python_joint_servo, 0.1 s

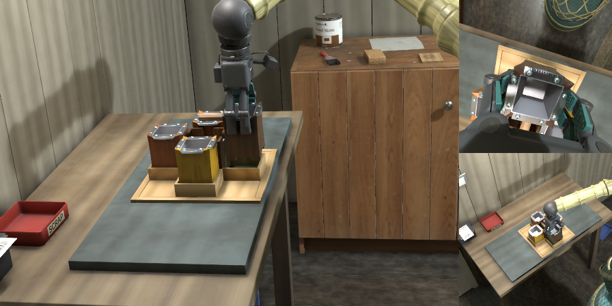R joints 140 54 45 117 -68 -81 -114, 629 -306 158, -2 -8 -100, 28 96 -8, 80. Torso joints 519. Camera 775 1277 727, -7 -92 -38, -99 10 -8
arm.servo_j([2.438, 0.937, 0.792, 2.043, -1.188, -1.420, -1.987])
arm.gripper.move(0.080)
torso.move(0.519)

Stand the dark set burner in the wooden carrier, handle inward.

arm.servo_j([2.436, 0.938, 0.788, 2.046, -1.195, -1.413, -1.982])
arm.gripper.move(0.068)
